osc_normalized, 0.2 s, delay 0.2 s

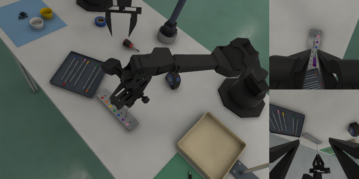R 307 -72 170, 41 40 -82, -70 71 -1, 66. L 505 144 129, 1 0 -100, 100 -3 1, 13. Camera 785 295 713, -48 -25 -84, -63 77 14

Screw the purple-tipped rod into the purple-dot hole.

[0.000, 0.000, 0.000, 0.000, 0.000, 0.000, -1.00, 0.001, -0.001, -0.003, 0.000, 0.000, 0.664, 0.59]
